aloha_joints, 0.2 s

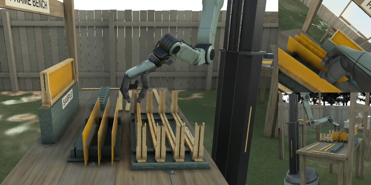R joints -35 9 98 -31 -78 48, 585 240 164, 10 -1 -100, 97 -24 10, 19, tips 20 37 148, 31 75 150, 9 76 150, -14 48 77. Torso joints 805. Base. Camera 851 1151 440, -29 -92 -26, -95 30 0
[-0.613, 0.160, 1.709, -0.543, -1.353, 0.831, 0.17, 0.020, 0.037, 0.148, 0.031, 0.075, 0.150, 0.009, 0.076, 0.150, -0.014, 0.048, 0.077, 0.805, 0.000, 0.000, 0.000]

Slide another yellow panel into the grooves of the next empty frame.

[-0.552, 0.237, 1.594, -0.518, -1.302, 0.803, 0.18, 0.020, 0.036, 0.149, 0.031, 0.076, 0.150, 0.008, 0.076, 0.150, -0.014, 0.048, 0.079, 0.805, 0.000, 0.000, 0.000]
